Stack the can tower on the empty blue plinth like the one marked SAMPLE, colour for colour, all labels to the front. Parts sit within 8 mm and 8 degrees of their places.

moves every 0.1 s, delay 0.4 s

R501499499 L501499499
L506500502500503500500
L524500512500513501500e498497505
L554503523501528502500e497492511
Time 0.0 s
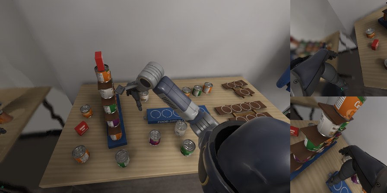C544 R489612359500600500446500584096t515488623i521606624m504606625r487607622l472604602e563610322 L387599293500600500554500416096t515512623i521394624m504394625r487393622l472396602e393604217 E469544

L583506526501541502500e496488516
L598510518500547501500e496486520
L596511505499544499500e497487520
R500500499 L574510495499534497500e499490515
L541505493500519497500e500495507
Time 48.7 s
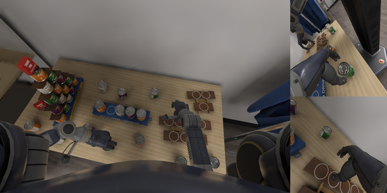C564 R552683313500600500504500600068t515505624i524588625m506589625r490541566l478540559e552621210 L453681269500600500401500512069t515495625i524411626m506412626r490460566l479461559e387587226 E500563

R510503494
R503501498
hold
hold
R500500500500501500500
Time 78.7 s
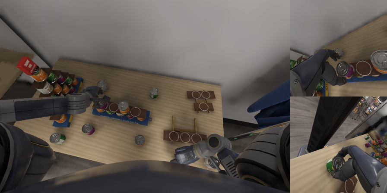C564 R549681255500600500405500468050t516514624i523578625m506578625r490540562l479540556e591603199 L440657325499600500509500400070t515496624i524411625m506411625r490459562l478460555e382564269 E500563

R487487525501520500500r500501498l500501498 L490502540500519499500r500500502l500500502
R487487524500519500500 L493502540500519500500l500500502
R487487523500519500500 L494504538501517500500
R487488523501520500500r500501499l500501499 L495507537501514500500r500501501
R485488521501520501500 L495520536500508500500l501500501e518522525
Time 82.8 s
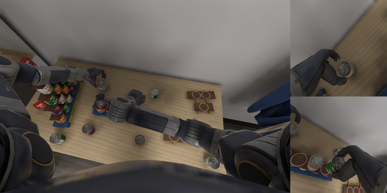C564 R490651315500600500535500594050t514514624i524578626m506578625r490543556l478542551e553625274 L427681367500600500454500411069t515495624i524412625m506411625r490460566l479460559e403569298 E500563

R501522499 L501513498
R501519499 L502511499
R501513499t504535491i498481496 L501508499
R501509499 L501505499e501510496
Le499507496
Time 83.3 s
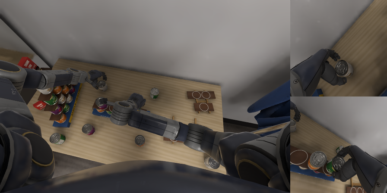C564 R490663315500600500535500594050t514514624i524578626m506578625r490543556l478542551e555627270 L427688367500600500455500411069t515495624i524412625m506411625r490460566l479460559e405577297 E500563

hold
hold
R501499499
hold
hold
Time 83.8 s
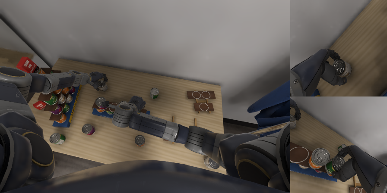C564 R490667315500600500535500594050t515513624i523578625m506578625r490543556l478542551e556628268 L427691367500600500455500411069t515495624i524412625m506411625r490460566l479460559e405581296 E500563

hold
L501498499
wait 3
R501503499t501518497i499490498m500491498 L501500499t500492500i500509500m500508500
R501506499t500499500i500499500m500499500 Lt500488500i500512500m500512500
Rt500499500i500502500m500501500 L501500499t500488500i500512500m500512500
Rt500498500i500503500m500503500 Lt500494500i500511500m500512500
Rt500498500i500504500m500504500 Lt500490499i499505499m500503499r500500499l500500499
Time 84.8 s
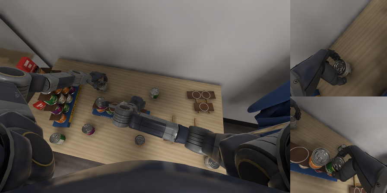C564 R490667315500600500535500594050t515513624i523578625m506578625r490543556l478542551e556628268 L427691367500600500455500411069t515495624i524412625m506411625r490460566l479460559e405581296 E500563

R501499499t500493500i500508500m500508500r500499502l500499501 L501498499t502475496i498510498m499508497r500500497l500500497
R502491499m500508500r501497503l500500503 L501491498t503462491i498514497m499512495
R503480499t500496500r500498506l500499504 L501481499t503465492r500500497
R509468496500498500500r500499504e504498503 L502469498501498500500t503464491i498520496m500517495r500500497l501499498
R518462491500496500500l501498505 L503459495500496500500t503465491l501499498
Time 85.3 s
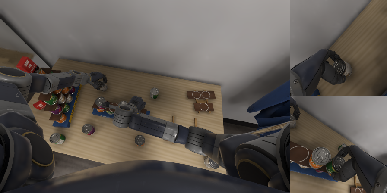C564 R490669315500600500535500594057t515509624i523582625m506582625r490543556l478542551e556628268 L427691367500600500455500411052t515489625i524422626m507423626r490460566l479460559e405581296 E500563

R531471485500494500500t501501500r500501504 L506454491500494500500r500500497l501499498
R540484480500493500500 L508455487500492500500r500500497l500500498
R540495479500494500500l500500502 L511461483500492500500
R536502481501494500500r500500502e496495410 L512467481500493500500r500499497l500500498
R536508483501494499500e497485419 L512472479499493500500
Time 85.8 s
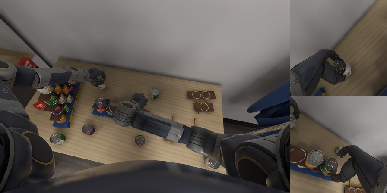C564 R495655312500600500531500595069t514504624i523588625m506589625r490540562l478540557e561629262 L428677366500600500459500409050t515486625i523421625m506422625r490460561l479459555e400563296 E500563

R541513481500494499500r500499501 L515474473499492500500
R546517479500493500500 L522475466500491500500t502465490r500499499l500499499
R549520477501493500500 L526478461500491500500e489490485
R550521476501493499500 L527483457500491500500e482507481
R548521477 L527487455500491500500t502465491r499499499l500500499e478521479
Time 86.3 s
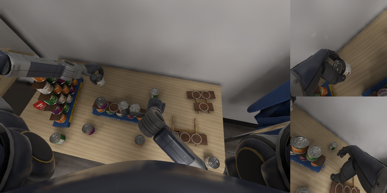C564 R516655303500600500519500598068t515505624i523588625m506589625r490541566l478539560e562625217 L434658357500600500473500404049t515486625i523421625m506422625r490459557l479459552e399542295 E500563

R547522478 L527489457500491500500e482529483
R545527479 L525494460499492500500e491529492
R544530480 L523498463499493500500e497525500
R539532483 L517504473e501522504
R532534485e507494498 L510510484500498500500e503520504
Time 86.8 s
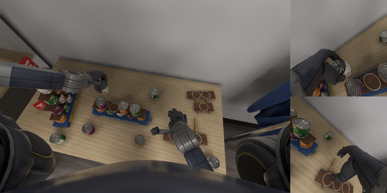C564 R542666292500600500509500600068t515505624i523588625m506589625r490540566l478539560e569605192 L448648335500600501490501400049t515486624i523421625m506422625r490458556l478458551e390548285 E500563

R521531490e507500502 L504509493
R510524495
R503513498 L500500499
R500504499
hold
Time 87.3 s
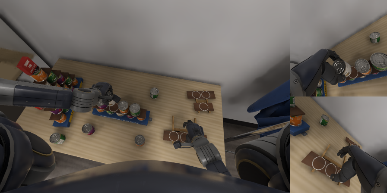C564 R562683283500600500509500600068t515505624i523588625m506589625r490540566l478539560e576599188 L457650321500600500499500400049t515486624i523421625m506422625r490458556l478459551e390559286 E500563

R500500499
hold
hold
hold
L500499499
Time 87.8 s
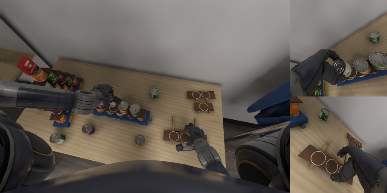C564 R564688283500600500509500600068t515505624i523588625m506589625r490540566l478539560e576600189 L457651321500600500499500400049t515486624i523421625m506422625r490458556l478459551e390559286 E500563

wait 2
R500505499 L500509499
R500511499 L500519499
R500514499 L500523499500501500500
R500515499 L499522499e501523494
R500514499 L500521499e498526489
R500512499 L500519499
R501508499 L500514499
R501505499 L500508499
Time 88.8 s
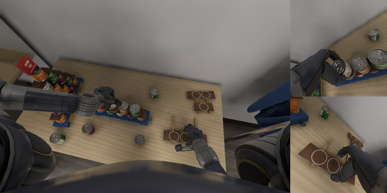C564 R564693283500600500509500600068t515505624i523588625m506589625r490540566l478539560e574603191 L457659321500600500498500400049t515486624i523421625m506422625r490458556l478459551e390568284 E500563

L501503499
R500501499
hold
L500499499
hold
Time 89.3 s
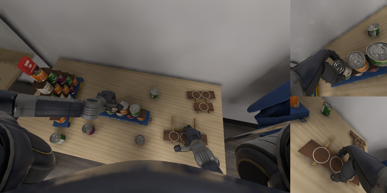C564 R564698283500600500509500600068t515505624i523588625m506589625r490540566l478539560e573605192 L457667321500600500498500400049t515486624i523421625m506422625r490458556l478459551e391575282 E500563

hold
Le497507491
Le494520476
Le493529465
Le496532461
Le500532460
L501499499e504532460
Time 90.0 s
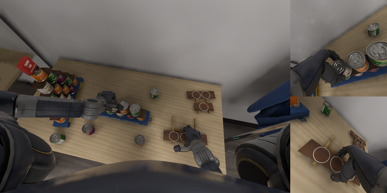C564 R564698283500600500509500600068t515505624i523588625m506589625r490540566l478539560e573605192 L457667321500600500498500400049t515486624i523421625m506422625r490458556l478459551e389579277 E500563

Le508531461
Le512530462
Le516529463
Le520528464
Rt500503500i500499500m500498500 Lt503468492i499518497m500515496r500499500e523526466
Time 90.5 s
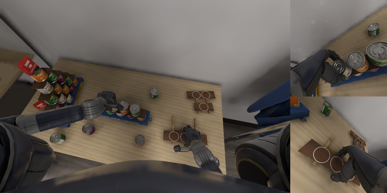C564 R564698283500600500509500600068t515505624i523588625m506589625r490540566l478539560e573605192 L457667321500600500498500400049t515486624i523421625m506422625r490458556l478459551e391596256 E500563

R501501500t500506500i500490500m500490500 L500502499t501485498i499508499m500507499e518518477
Rt500506500m500489500 L500505499t500501500i500499500m500499500r500501500e509508490
R500501500t500506500i500495500m500495500 L501504500t500502500i499498500m500498500r500501500
Rt500502500 Lt500502500i500497500m500497500
Rt500516499i500494499m500494499r500500498l501500499 Lt500503500i500496500m500496500
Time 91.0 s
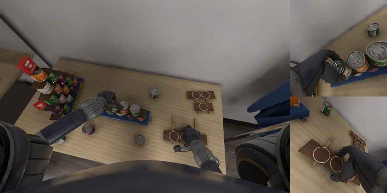C564 R564698283500600500509500600066t515506624i523587625m506588625r490540566l478539560e573605192 L457667321500600500499500400050t515486624i524421625m506422625r490457556l478459551e401610238 E500563

Rt502528496i499487498m500487497r500500497l501500497 Lt501509500i500491500m500491500r500501502l500501501
Rt503535492i499482497m500483495 L500494499t501508500i500494500m500493500r500501506l501502505
Rt503532493i499484497r500500497 L499485499t501504500l500501504
R500493499i499483498m500484496r500500497l501500498 L496473498500502500500l501502504
R500483499t502528495i498484498m500485497l501501498 L492464497500505500500t500498500r500500502l500501504
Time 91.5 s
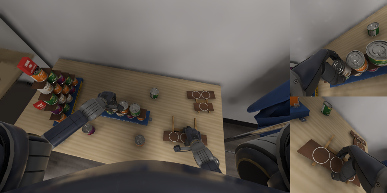C564 R564698283500600500509500600054t515511624i524580625m506580625r490540565l479539559e573605192 L457669321500600500498500400058t514490624i523417625m506418625r490458556l478459551e402611238 E500563

R497470501t501525495i499487498m499487497r500500497l500501498 L484462495500510500500r500500502l501501504
R494458502t501521497i499489499m499489498l500500498 L474466493500515500500r500500502l500499503
R486452505t501517498i499491499m500491498r500501497l500500498 L465472491500518500500r500500502l501500501
R478451508500501500500t501514498i499492499m500493498l500501498 L461477490500518500500r500500502l500500501
R474459510t501513499m500493499r500501498l500501498e489502498 L463483490500516499500
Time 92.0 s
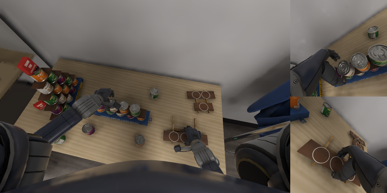C564 R564694283500600500509500600052t516512624i524579625m507580625r490540561l479540555e574602190 L454656320500600500493500400069t515496624i523412625m506412625r490459563l478461557e394602238 E500563

R473471510500501500500t501515498r500501498e488508503 L466490491500514499500
R473478511t501519498i499491499m500491498l500501499 L470493492499513499500
R476483511500501501500t501522497i499490499m500490498r499501499l500501499 L475495493499511500500e499436517
R479489509i499489499r499501499 L478496496500508500500e503460509
R480492507r499502499 L480498496501506500500e503484497
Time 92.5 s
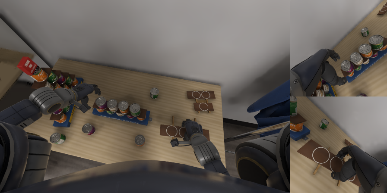C564 R554670287501600500510500599053t516511624i524579625m506579625r490541557l478541552e571600188 L436644315500600500462500407068t515495624i523412625m506412625r490459565l478461560e379563233 E500563

R481492507 L482497495501507500500e501508478
R480492507500501500500t501521497r500501500 L483497493500508500500
R471493511 L474498492500511500500
R458492517500501501500 L463498490500515500500
R450491520500501501500 L458497489500516500500e505522481
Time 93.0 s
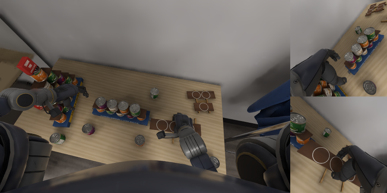C564 R540662291500600500511500599053t515511624i523579626m506579625r490543556l478542551e565607192 L422642312500600500447500415068t515495624i523412625m506412625r490459566l478461560e379546233 E500563

R449492520500502500500 L459497490500515500500
R455493518 L469497492500510500500
R464494515 L482498495500505500500
R468494511500500502500 L489498496
R471495510 L492499496499501501500
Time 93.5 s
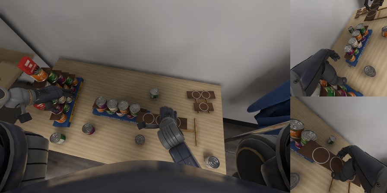C564 R520658299500600500514500599053t515511624i523579626m506579625r490543556l478542551e559622212 L404640307500600501428500430068t515495624i523412625m506412625r490459566l478461560e382559220 E500563

R476497509500500500500t501520498i499490499e518503592
R478497509499501499500e508494583
R475495509e493489563
R471494510500500501500e483487550
R463494513500501501500e472483549
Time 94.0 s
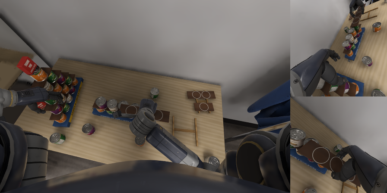C564 R500655307500600501516499599053t515511624i523579626m506579625r490543556l478542551e564630251 L395639304500600500424500436068t515495624i523412625m506412625r490459566l478461560e382561220 E500563

R454494517e461479547
R451496518500501501500
R456501517
R470508511
R485511505
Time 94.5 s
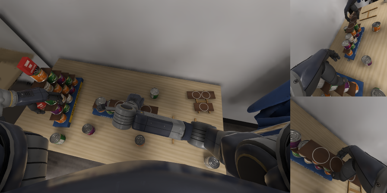C564 R483653313501600500518500598053t515511625i523579626m506579625r490543556l478542551e551622281 L395640304500600500423500436068t515495624i523412625m506412625r490459566l478461560e382561219 E500563

R495508502
hold
hold
hold
R502504499
